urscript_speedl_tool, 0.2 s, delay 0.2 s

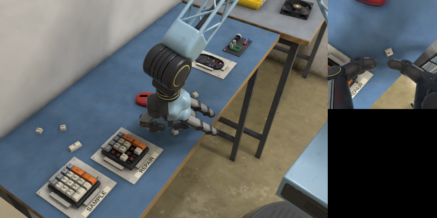R 22 744 659, 4 98 21, 100 -5 6, 20, tips 0 -23 158, 30 125 157, 0 20 160, -30 125 157. Base. Camera 780, 1 71 70, 100 -1 0

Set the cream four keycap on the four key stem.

speedl(in_tool([0.013, 0.036, 0.007, 0.20, -0.18, -0.68]), a=5)
rq_move(222)
set_thumb([0.000, 0.000, 0.000])
set_index([0.000, 0.000, 0.000])
set_middle([0.000, 0.000, 0.000])
set_ring([0.000, 0.000, 0.000])
set_base([0.000, 0.000, 0.00])
